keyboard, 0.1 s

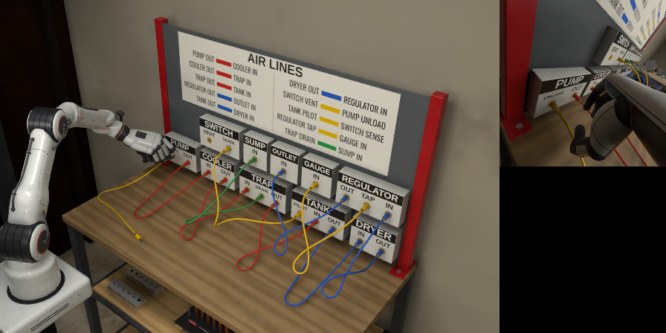R -359 1159 1899, 27 94 19, 96 -24 -16, 22, tips 24 36 154, 24 97 156, 9 62 105, -14 57 93, -31 55 85. Base. Camera 1251, 0 53 85, 100 0 0

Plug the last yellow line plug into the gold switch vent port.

> a2 s10 k3 q6 l1
